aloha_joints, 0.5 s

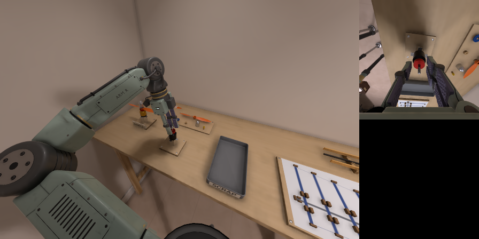R joints -87 103 67 104 -123 -102 65, 601 187 117, 0 -25 -97, 100 -1 0, 35. Torso joints 569. Base. Head 18 37. Camera 238 28 462, 75 25 -61, 32 -95 0
[-1.522, 1.799, 1.174, 1.810, -2.144, -1.785, 1.130, 0.29, 0.569, 0.000, 0.000, 0.000, 0.322, 0.652]

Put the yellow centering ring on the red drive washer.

[-1.365, 1.889, 1.168, 1.701, -2.132, -1.821, 1.202, 0.20, 0.570, 0.000, 0.000, 0.000, 0.322, 0.651]
